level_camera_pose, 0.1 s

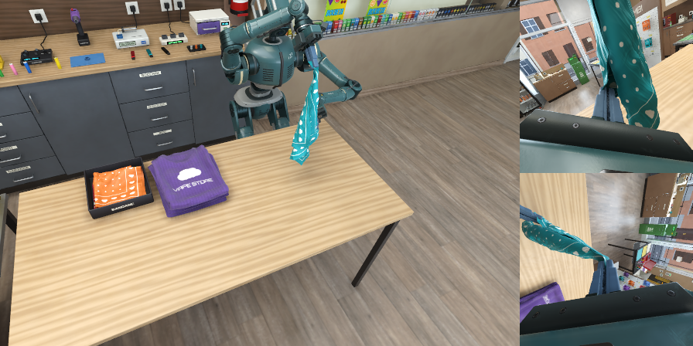R 228 532 1076, 31 67 -67, 47 -72 -50, 3. L 295 843 1114, -6 2 -100, -84 55 6, 2. Base. Camera 1102, 4 72 70, 100 -6 0
R557633519531567433547428450003 L574711529494502400416555506002 B500500500

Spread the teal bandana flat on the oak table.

R557633519531567433547428449000 L574710529494503400416555507001
